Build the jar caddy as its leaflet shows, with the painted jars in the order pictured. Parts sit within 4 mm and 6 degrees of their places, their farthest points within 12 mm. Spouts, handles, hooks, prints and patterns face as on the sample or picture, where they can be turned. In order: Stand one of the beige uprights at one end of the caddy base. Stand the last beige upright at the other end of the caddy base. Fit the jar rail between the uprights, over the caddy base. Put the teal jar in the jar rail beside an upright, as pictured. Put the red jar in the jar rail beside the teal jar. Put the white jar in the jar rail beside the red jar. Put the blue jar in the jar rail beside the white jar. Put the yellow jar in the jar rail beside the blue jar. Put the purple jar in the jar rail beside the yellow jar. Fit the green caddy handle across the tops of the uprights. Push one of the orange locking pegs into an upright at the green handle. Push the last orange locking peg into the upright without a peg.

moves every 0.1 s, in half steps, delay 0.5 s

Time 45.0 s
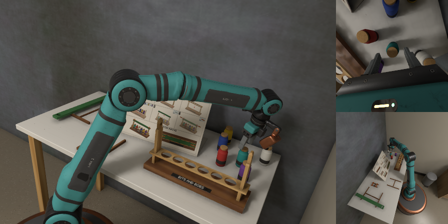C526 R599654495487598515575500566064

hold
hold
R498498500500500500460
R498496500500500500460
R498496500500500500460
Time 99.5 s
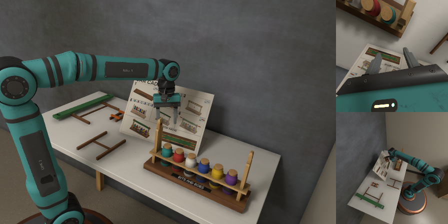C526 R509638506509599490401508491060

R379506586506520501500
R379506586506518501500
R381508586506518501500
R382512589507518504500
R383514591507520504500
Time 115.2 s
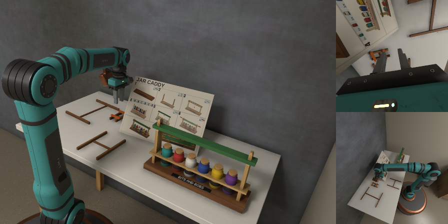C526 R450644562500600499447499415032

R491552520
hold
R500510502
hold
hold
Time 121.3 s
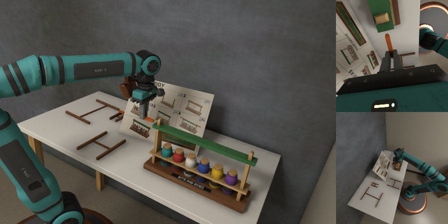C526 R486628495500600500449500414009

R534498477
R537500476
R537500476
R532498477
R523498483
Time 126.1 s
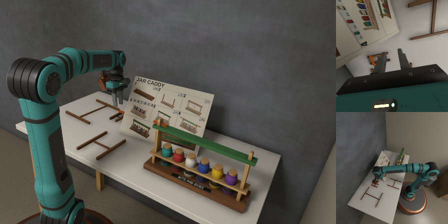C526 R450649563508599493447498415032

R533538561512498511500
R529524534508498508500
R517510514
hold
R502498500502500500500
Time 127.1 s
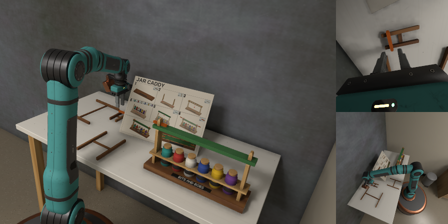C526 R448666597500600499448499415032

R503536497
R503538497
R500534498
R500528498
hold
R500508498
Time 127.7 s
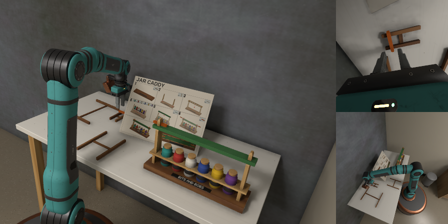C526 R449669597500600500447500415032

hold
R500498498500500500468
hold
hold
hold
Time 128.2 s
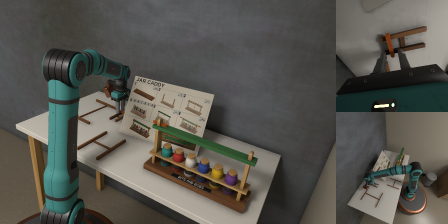C526 R449675597500600501447500415032

hold
hold
hold
hold
R501498496
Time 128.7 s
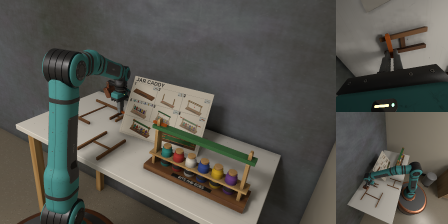C526 R449676596500600500447500415009

hold
hold
R500496498
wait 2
R500480498
R497464495500502500500
R487458487499510496500
R475464477498522491500
R463468466497534487500
R459466457497540485500
R456464450497544485500
R459462447500546484500
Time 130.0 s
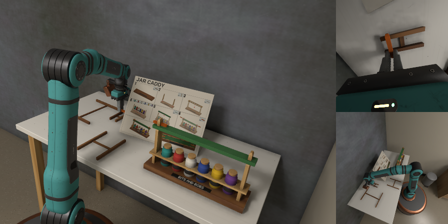C526 R449672596500600500446500416009

R463462442500546484500
R465462438500546484500
R471460433502546484500
R476460430504548484500
R483458426504548484500
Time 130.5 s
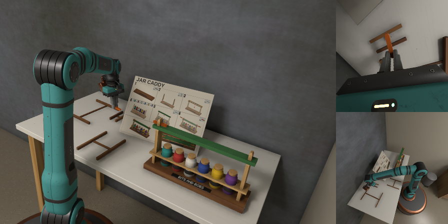C526 R441666589509600497427505432009

R486458421506548485500
R494456414506546485500
R502456408508546485500
R512456398509546488500
R522454392509548488500
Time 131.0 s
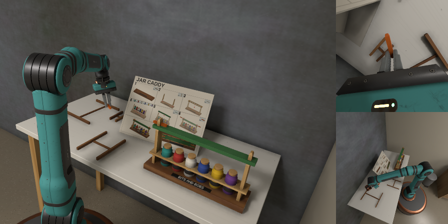C526 R435658576519598494410515460009

R532452382511546490500
R542452378511546490500
R553454375510542492500
R561456375510540494500
R569458377509536496500
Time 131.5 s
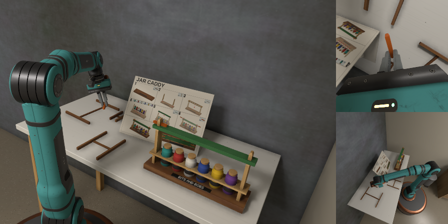C526 R435649557527596491404526493009

R573460378511534498500
R576462380510532500500
R577464385508530500500
R577468393508528500500
R576472399506526499500
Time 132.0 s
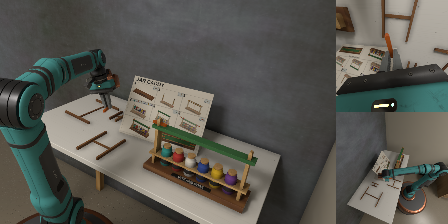C526 R445640532528595490408530526009

R574474405506524499500
R573474409506522501500
R574476413506520501500
R575476417506520501500
R575478419504520501500
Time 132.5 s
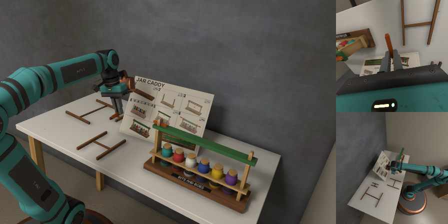C526 R461633509525596491416526548009

R577478420503520503500
R579480418503520503500
R583480419505520503500
R588480416505522503500
R594480416505524503500
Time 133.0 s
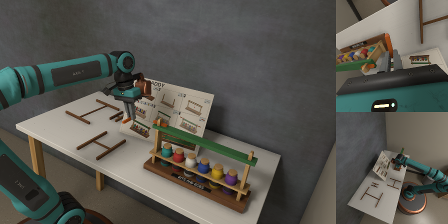C526 R476628490522597492425522562009

R602480411505526503500
R606480408505526505500
R611482407505528505500
R615484408505528505500
R618486411505530505500
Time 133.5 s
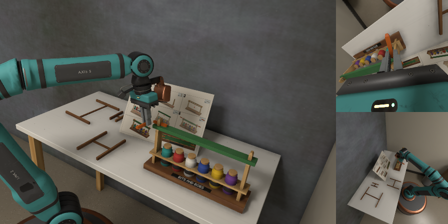C526 R495624472517598493436516575009

R619486414505532505500
R622488418505534505500
R624490421505534505500
R627492426505536505500
R629494432505538503500
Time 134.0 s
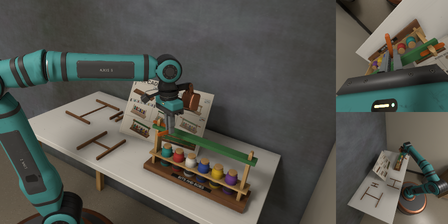C526 R517620454512599495452510587009

R630496439505542503500
R631498443503544503500
R631502449503546503500
R632504456503548503500
R630508463503548503500
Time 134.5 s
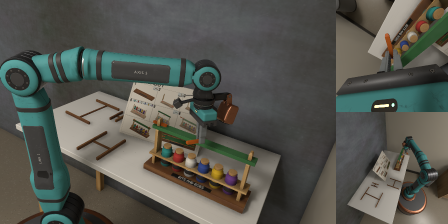C526 R544618439507600497476505597009

R627512469503550503500
R623516476501550502500
R617520483501548502500
R605524492501546502500
R589528499502540500500
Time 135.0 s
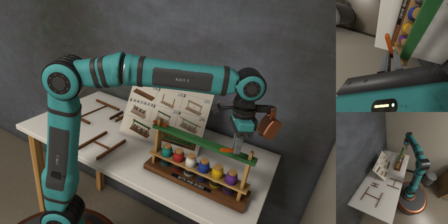C526 R572619429503600499509501600009

R561530504500532500500
R535530508500522498500
R513520507
hold
R498502500500502500500
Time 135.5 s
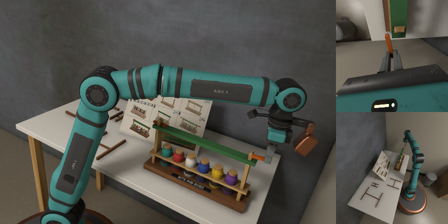C526 R594623426500600499540501592009

R498498500
hold
hold
hold
hold
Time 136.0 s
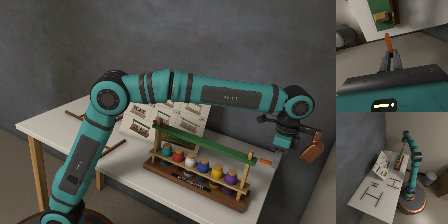C526 R600628427501600499551500586009

R496496501
R494496501
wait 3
R494500501502500499509
R486502505
R477500511
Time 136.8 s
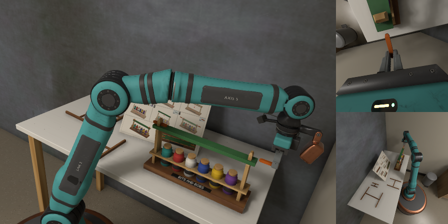C526 R600628427500600499551500586009

R470498515
R465496518500502500509
R465496518
R462498520500500500500
R459498523
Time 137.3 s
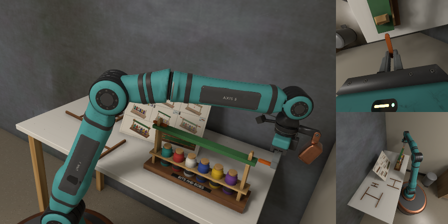C526 R599629427501600500551499586009

R459496523
R464498520
R476496513
R486498507
hold
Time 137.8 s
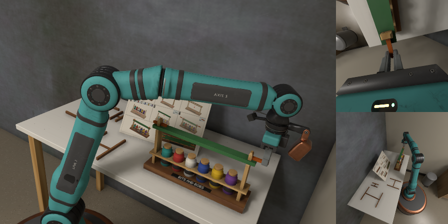C526 R592629432501600500552499586010

hold
hold
R496496499500500500512
hold
hold
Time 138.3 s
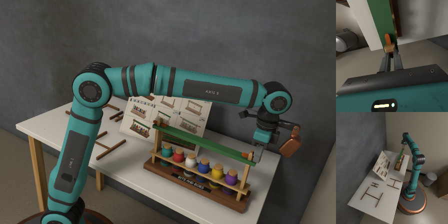C526 R587629435501600500552499586010

hold
R498494500500500500538
R498484500
R498468500
R498446500
R496426499
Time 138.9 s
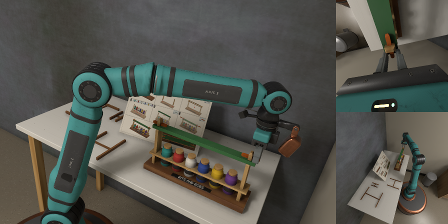C526 R587629435501600500552499586022

R496418499
R496418499
R498432500
R498448500
R498468500
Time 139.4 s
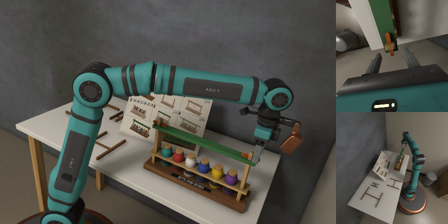C526 R587623435501600500552500586060

hold
hold
hold
hold
hold
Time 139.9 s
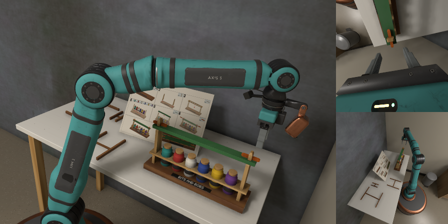C526 R587610435501600500552500586060

hold
hold
hold
hold
hold
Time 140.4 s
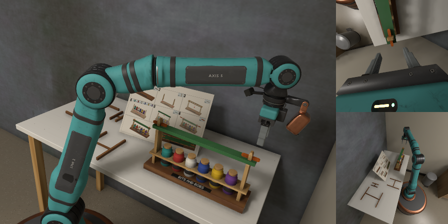C526 R587608435500600500552500586060

hold
hold
hold
hold
hold
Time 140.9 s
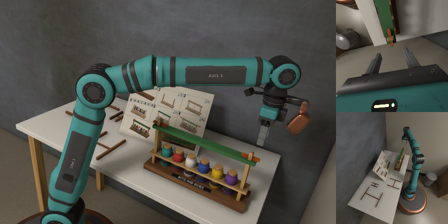C526 R587608435500600500552500586060

done
